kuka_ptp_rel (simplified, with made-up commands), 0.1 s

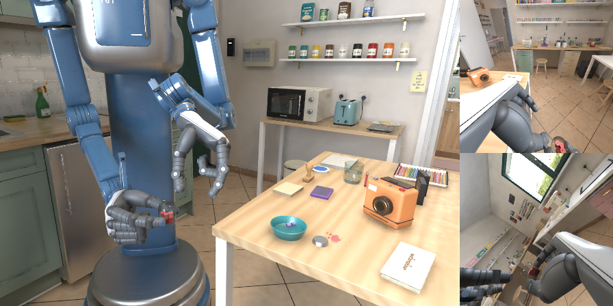R joints -3 -6 -24 75 1 18 84, 673 141 912, 49 87 4, 87 -49 0, 16, tips 21 40 176, 22 93 178, 9 63 90, -14 60 80, -31 59 72. L joints 0 13 -21 118 -25 -83 100, 664 217 975, 49 -24 -83, -40 -92 3, 36, tips 22 -27 176, 21 -106 178, 9 -62 105, -14 -57 94, -31 -55 84. Torso joints 600. Camera 1284 185 1239, -95 16 -28, 16 99 1

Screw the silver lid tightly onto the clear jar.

R: GRIP(1.3)
L: PTP_REL {A1 1.20, A2 0.23, A3 1.33, A4 -1.20, A5 0.57, A6 -2.79, A7 -1.22}
L: GRIP(35.7)
